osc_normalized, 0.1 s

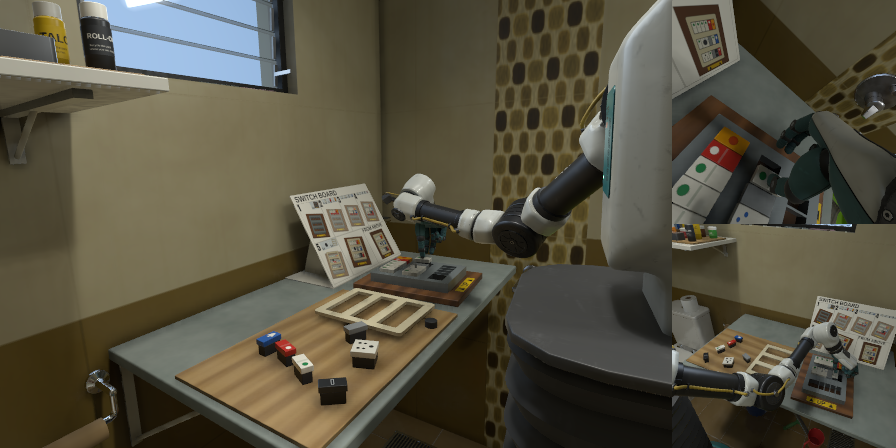R 469 -622 84, 0 0 -100, -3 -100 0, 36, tips 16 21 124, 23 72 125, 6 72 125, -10 40 65, -21 39 59. Base. Camera 111 508 393, 50 -85 -18, -86 -50 -4

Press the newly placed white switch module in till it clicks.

[-0.002, 0.001, -0.035, 0.000, 0.000, 0.000, 0.27, 0.000, 0.000, 0.000, 0.000, 0.000, 0.000, 0.000, 0.000, 0.000, 0.000, 0.000, 0.000, 0.000, 0.000, 0.000, 0.000, 0.000, 0.000]
